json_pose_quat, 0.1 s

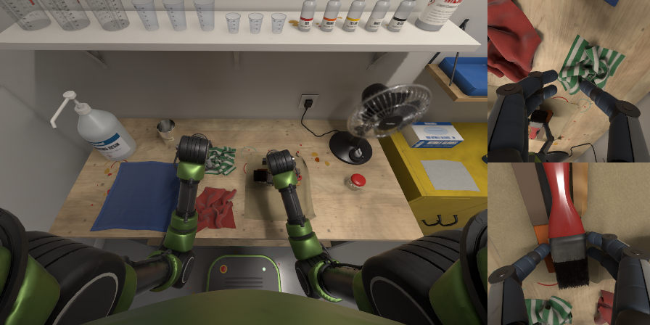R 491 -119 941, 0 0 -100, -100 4 0, 51, tips 0 -35 145, 12 33 146, -12 34 146. L 506 147 1041, 14 -5 -99, 96 26 12, 31, tips 0 24 145, 12 -23 146, -12 -23 146. Base. Head 0 58. Camera 102 0 1677, 53 0 -85, 0 -100 0
{"right": {"position": [0.491, -0.119, 0.941], "rotation": [0.000, -0.694, 0.720, -0.001], "gripper": 0.051, "thumb": [0.000, -0.035, 0.145], "index": [0.012, 0.033, 0.146], "middle": [-0.012, 0.034, 0.146]}, "left": {"position": [0.506, 0.147, 1.041], "rotation": [0.072, 0.606, 0.792, 0.023], "gripper": 0.031, "thumb": [0.000, 0.024, 0.145], "index": [0.012, -0.023, 0.146], "middle": [-0.012, -0.023, 0.146]}, "base": [0.000, 0.000, 0.000], "head": [0.001, 1.013]}

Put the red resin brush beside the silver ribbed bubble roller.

{"right": {"position": [0.492, -0.119, 0.942], "gripper": 0.064, "thumb": [0.000, -0.041, 0.145], "index": [0.012, 0.040, 0.146], "middle": [-0.012, 0.040, 0.146]}, "left": {"thumb": [0.000, 0.025, 0.145], "index": [0.012, -0.023, 0.147], "middle": [-0.012, -0.023, 0.147]}}
